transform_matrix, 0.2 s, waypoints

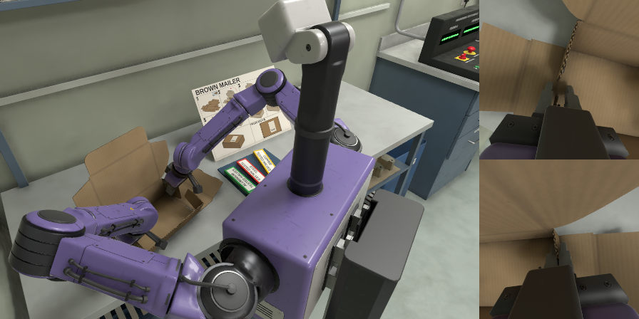R 581 -127 38, 46 3 -89, 5 -100 -1, 7. L 529 117 27, 46 0 -89, 1 -100 0, 27. Base. Camera -123 469 856, 45 -65 -61, -83 -56 -1
right matrix: 0.888 0.048 0.457 0.581 0.039 -0.999 0.030 -0.127 0.458 -0.009 -0.889 0.038; gripper: 0.007
left matrix: 0.887 0.010 0.463 0.529 0.010 -1.000 0.003 0.117 0.463 0.002 -0.887 0.027; gripper: 0.027
base: 0.000 0.000 0.000

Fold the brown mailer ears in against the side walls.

right matrix: 0.856 0.058 0.514 0.579 0.045 -0.998 0.037 -0.127 0.516 -0.009 -0.857 0.034; gripper: 0.000
left matrix: 0.868 0.010 0.497 0.551 0.010 -1.000 0.003 0.118 0.497 0.003 -0.868 0.017
